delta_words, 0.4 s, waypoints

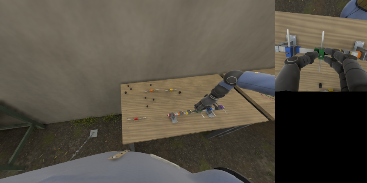R 541 714 395, 0 100 1, -99 0 -17, 16, tips 0 -20 176, 15 19 177, -15 18 178. Base. Camera 836, 0 77 64, 100 1 0

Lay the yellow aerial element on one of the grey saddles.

R left 2 up 18 away 3 cw 1 open 9t500495500i500504500m500505500 B500500500
